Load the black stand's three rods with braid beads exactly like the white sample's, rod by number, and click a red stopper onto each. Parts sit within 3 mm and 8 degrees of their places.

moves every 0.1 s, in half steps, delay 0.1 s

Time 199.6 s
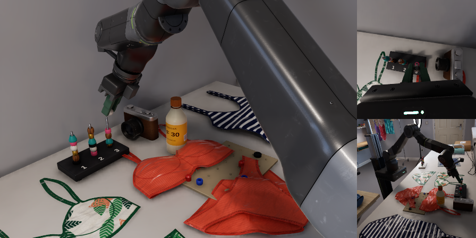C526 R452596458455587522545500589017e509503367

R483506507
R493508504
R499510498
R500512497
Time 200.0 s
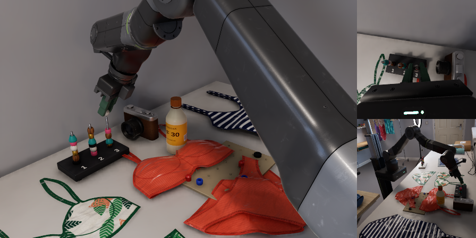C526 R449597460455587522545500589017e507506369

R500520497
R502528499
R502532499
R502530499
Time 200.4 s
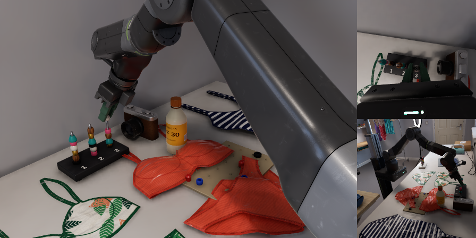C526 R449602460455587522545500589017e507508370

R500524497
R500512497500500500510
R502502499500498500509
R502500499
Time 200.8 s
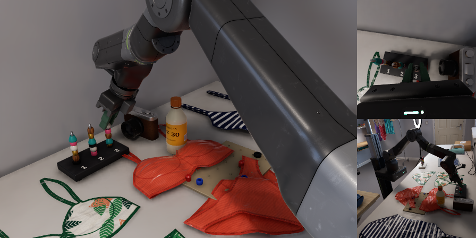C526 R449608460455587522545500589017e506511371

hold
hold
hold
hold
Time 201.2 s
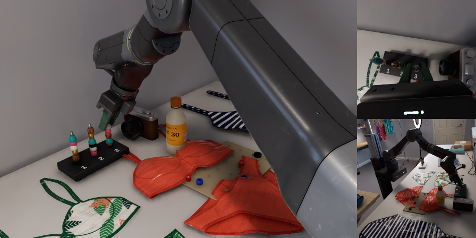C526 R449608460455587522545501589026e506511371

hold
R500470497
R502442499
R506420498
R517418495
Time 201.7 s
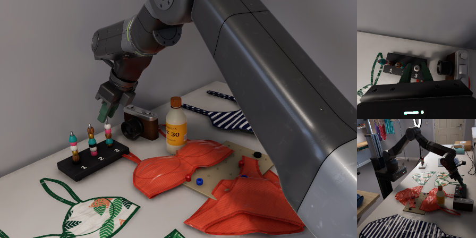C526 R449600460455587522545500590026e507508370

R546426494
R577446494
R597464492
R603474490
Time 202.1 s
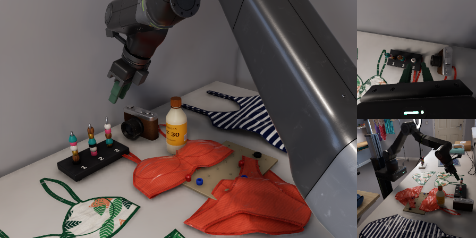C526 R461586459455587522545500589026e514497366

R606478490
R606480490500500500503
R606480490
R606478490
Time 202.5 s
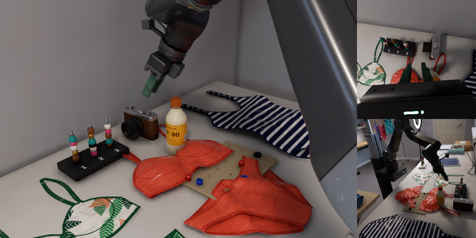C526 R483582457455586522545500589026e526488363

R606478490
R606478490
R604478488
R604478488
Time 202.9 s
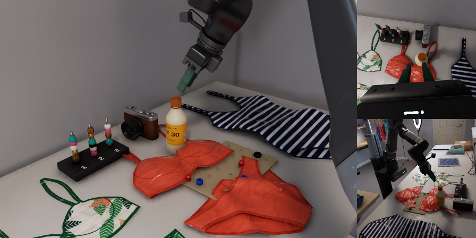C526 R506578455455586522545500589029e538482361

R606478490
R606480490
R603480490
R600486490
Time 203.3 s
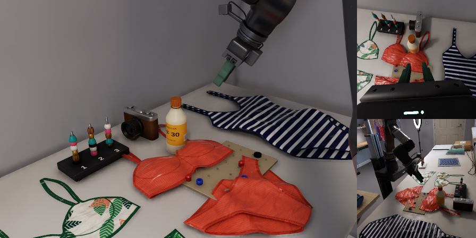C526 R529573453455586522545500589029e549478358

R590510490
R577540491
R559572494
R541592496
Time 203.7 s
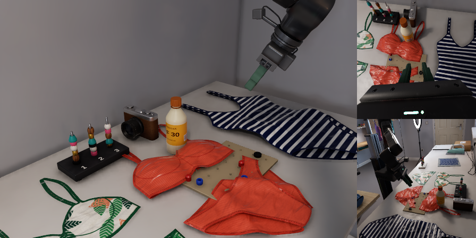C526 R547578452455586522545500589029e558478359

R526602496
R517602495
R512598495
R507592496
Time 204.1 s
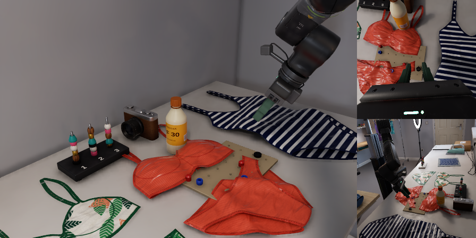C526 R553601452455587522545501590029e562487369

R505576496
R502560496
R500540497
R500524497
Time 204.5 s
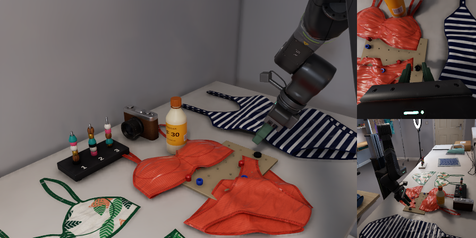C526 R554616451455587522545501589029e563495376

R502508499
R500502497
hold
hold
R497516500
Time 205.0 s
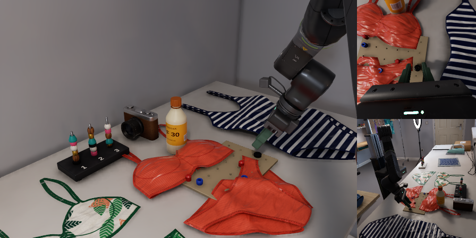C526 R554619451455587522545500589029e563498378

R498534501
R498538501
R499526498
R500516497
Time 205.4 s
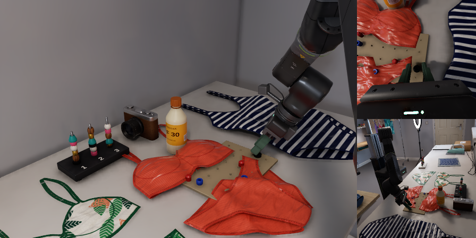C526 R553625452455587522545501589029e564501381

R500508497
hold
hold
R500498497502500499471
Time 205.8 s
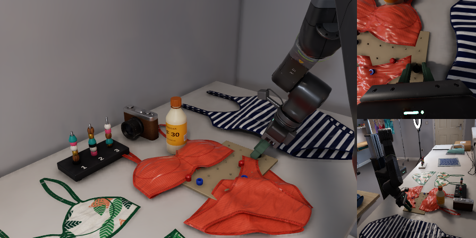C526 R553627452455587522545500589029e564503382

hold
R500498497500500500500
hold
hold
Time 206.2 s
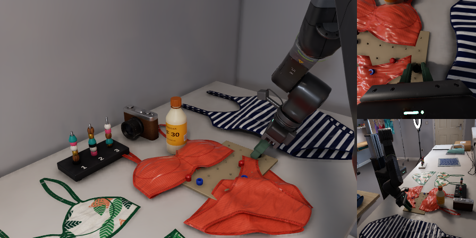C526 R553627452455587522545500589019e563503382

hold
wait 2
R499472498
R499442498
R500412497
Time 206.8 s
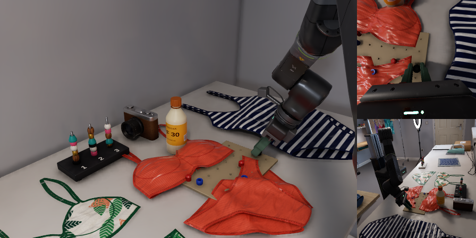C526 R553626452455587522545500589019e563502381

R500398497
R499390498
R497390497
R495390497
